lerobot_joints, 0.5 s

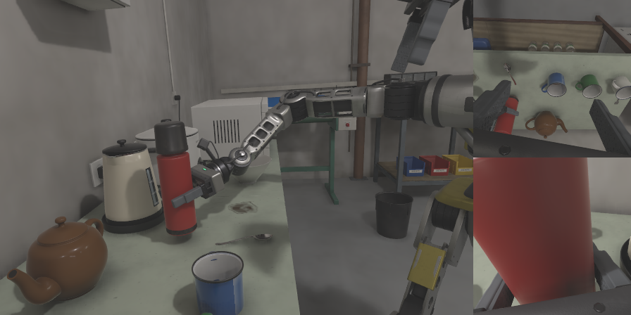R joints 89 71 -115 81 -35 -18 -46, 627 -493 118, 97 -9 -23, -9 -100 0, 72. L joints 154 0 -128 70 -23 73 172, 441 -49 395, 25 -21 -94, 82 57 9, 96. Torso joints 306. Camera 931 154 384, -60 -76 -25, -77 63 -6
{"right_j1.pos": 88.9, "right_j2.pos": 70.9, "right_j3.pos": -114.6, "right_j4.pos": 81.2, "right_j5.pos": -35.4, "right_j6.pos": -18.4, "right_j7.pos": -46.1, "right_grip.pos": 66, "left_j1.pos": 154.0, "left_j2.pos": -0.3, "left_j3.pos": -128.2, "left_j4.pos": 70.3, "left_j5.pos": -22.6, "left_j6.pos": 73.4, "left_j7.pos": 172.1, "left_grip.pos": 87, "t1.pos": 305.6}

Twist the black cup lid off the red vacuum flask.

{"right_j1.pos": 80.6, "right_j2.pos": 68.9, "right_j3.pos": -109.3, "right_j4.pos": 76.8, "right_j5.pos": -45.8, "right_j6.pos": -19.6, "right_j7.pos": -36.4, "right_grip.pos": 57, "left_j1.pos": 154.0, "left_j2.pos": -0.3, "left_j3.pos": -128.2, "left_j4.pos": 70.3, "left_j5.pos": -22.6, "left_j6.pos": 73.4, "left_j7.pos": 172.1, "left_grip.pos": 87, "t1.pos": 305.7}
